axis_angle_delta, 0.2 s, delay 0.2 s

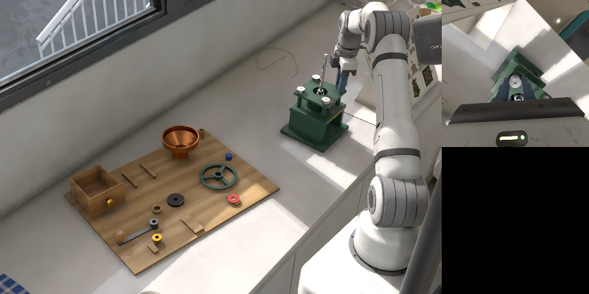R 518 -483 183, 1 1 -100, -74 68 0, 25. Base. Camera -281 953 1233, 52 -57 -64, -73 -69 2

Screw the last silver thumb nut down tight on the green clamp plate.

position: -0.1 0.0 0.0; rotation: 0.01 0.02 -1.00 52.7; gripper: 0.0
base: 0.0 0.0 0.0
